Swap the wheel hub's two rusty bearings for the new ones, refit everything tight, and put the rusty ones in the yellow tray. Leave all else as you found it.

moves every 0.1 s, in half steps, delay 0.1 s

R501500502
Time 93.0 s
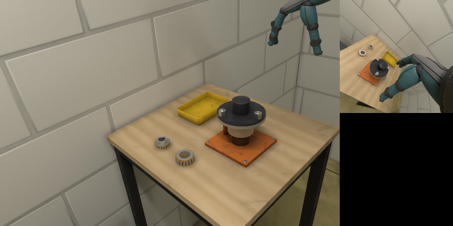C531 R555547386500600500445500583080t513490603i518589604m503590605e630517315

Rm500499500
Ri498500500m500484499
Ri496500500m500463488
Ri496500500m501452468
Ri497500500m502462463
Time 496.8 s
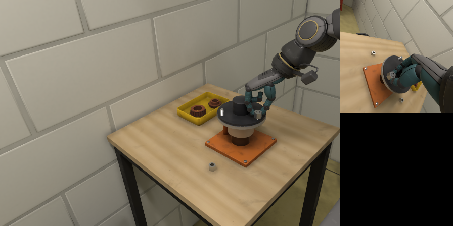C531 R544593401500600500406500534004t509528603i515552605m506537555e620519342

R499500498499410498500t501499500i500502500
R498500501500374500500t501498500i500502500
R497498502501358502500t501497500
R495496503502354503500
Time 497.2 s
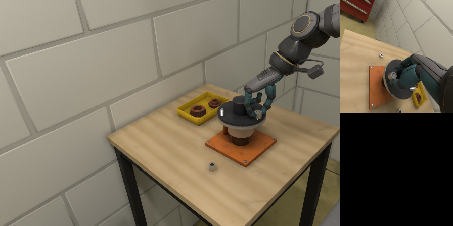C531 R544594401501600499403501476008t509526603i515555605m506537556e608518350

R496496501499352503500t500499500
R497500499498354501500t501498500m500500502
R499502498497354499500t502498501i499502500m500500504
R501502497497354499500t503497501m500500505
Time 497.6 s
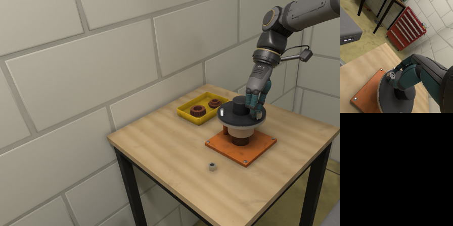C531 R544593401500600501453501412010t510524604i514556605m506537557e583523357

R502502499497362499500t503501501i498499500m500500505e444536535
R502500499497402499500t502505500i499496500
hold
R500498500500482500500t500505500i500495500
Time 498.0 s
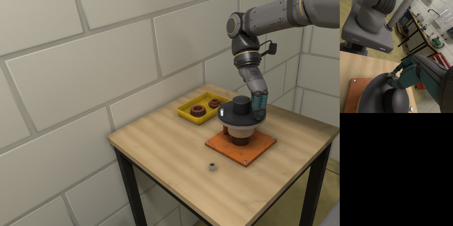C531 R544593401501600500512500401008t512525604i513555605m506537562e575528361

R501500502500504500500t501500500i500499500
R501500502500546500500t501506498i501493498m500500499
R501500502500592500500t501513495i502487495m500500497
R502500503500626500500t501517494i503483494
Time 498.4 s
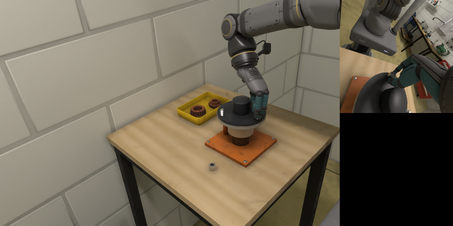C531 R544593401501600500504500400005t513527604i513553605m506537562e578527361

R502498503500640500500m500500497
R502498503500644500500m500500497
R502498503500646500500t503516495
R502498503500646500500m500500497
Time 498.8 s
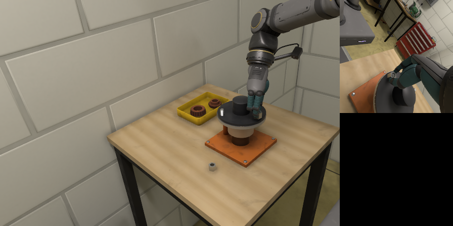C531 R544593401501600500431501427004t511528604i514552605m506537558e593520355

R503500501500646500500
R503500501500644500500
R501498502501636502500t504516494m500500498
R499498503502596503500
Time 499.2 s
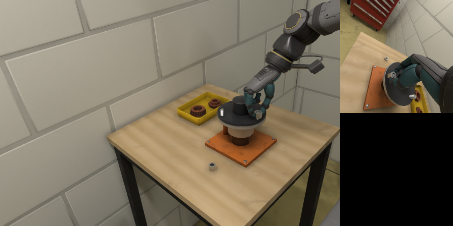C531 R544594401501600499401501512003t511528604i514552605m506537555e617518345

R499498503502552503500
Rt506516495m500501498
hold
R498498501
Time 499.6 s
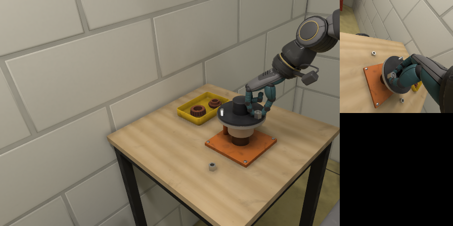C531 R544593401499600500406499534004t512527604i514551605m506537554e620519342

hold
hold
Rt502509497i500492497
R498500501500494500500t500501500i500501500
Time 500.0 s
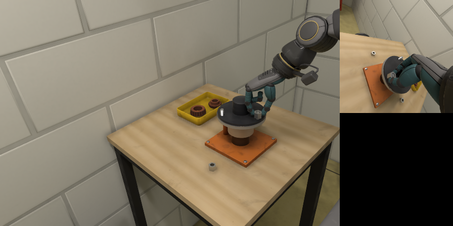C531 R544593401499600500406499534005t512527604i514551605m506538553e620519342

R498500501499456498500t500499500
R498500501499410498500t501499500i501502500
R498500501500374500500t501498500i501502500
R497500502501360502500t500497500i500502500
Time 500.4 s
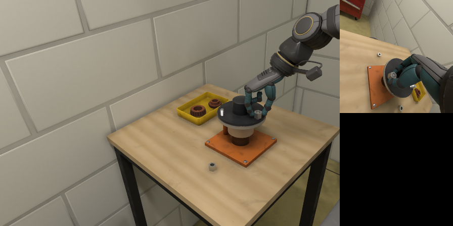C531 R544594401501600499400501496009t513525605i514555605m506538553e614518348

R497498502502356503500t500496500i500503500
R497498502501354502500
R497500499498354501500i500501500m500499502
R499502498497354499500i499500500m500499505
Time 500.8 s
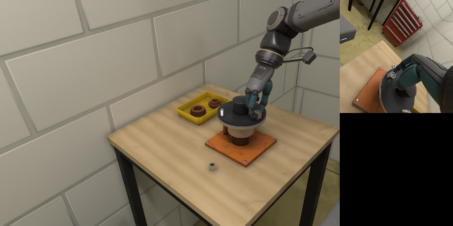C531 R544593401501600501436501423014t512521605i514557605m506538553e588521355

R501502497497354499500i499500500
R501500497497362499500t500504500i499498500m500500508
R502500499497402499500t500506500i499495500
R500500500497448499500i500495500
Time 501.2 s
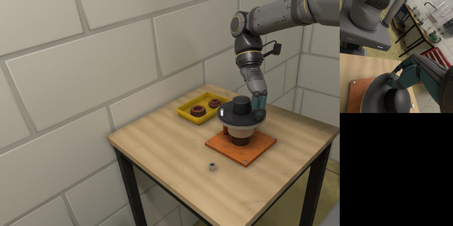C531 R543593401500600500508500400010t512524605i513556605m506537561e576528361

Rt500505500i500495500
R501500502500504500500t500505500i500499500
R501500502500546500500t501506498i501493498m500500499
R502500503501590502500t501512495i502486495m500500497
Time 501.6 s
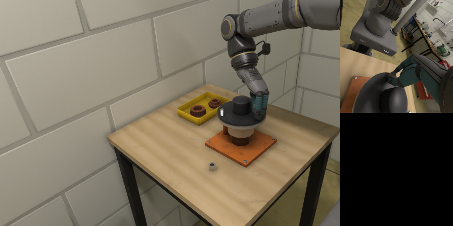C531 R543594401501600500504500400005t512527605i513553606m506537562e576528361

R502498503501626502500t502517493i503481493
R502498503500642500500m500500497
R502498503500646500500m500500497
R502498503498646501500
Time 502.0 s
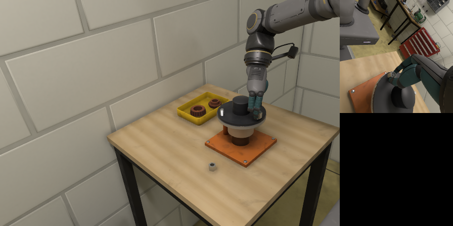C531 R544594401501600500431501428004t512528604i513552605m506537558e588522357

R503498501498644501500m500500497
R503498501498644501500
R503500501500644500500
R501498502501636502500m500500498
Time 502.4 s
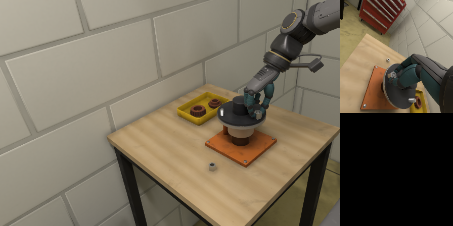C531 R544594401501600499400501502004t511528604i513552605m506537556e612518348

R501498502501598502500
Rt503512496i502487495
R498498501t501504499i501496499m500500501
R498498501502496499500t500499500i500501500
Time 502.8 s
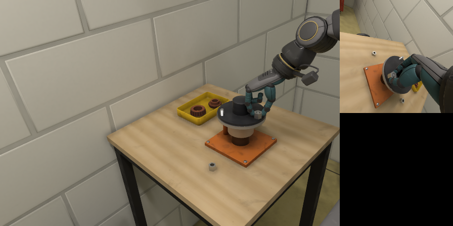C531 R544594401499600499406500534005t511527604i513552605m506537555e620519342

R498498501502456499500t500499500i500502500
R498500501500410500500t500499500i500502500
R497500502500374500500t500498500i500502500
R496498505498360501500t500496500i500504500
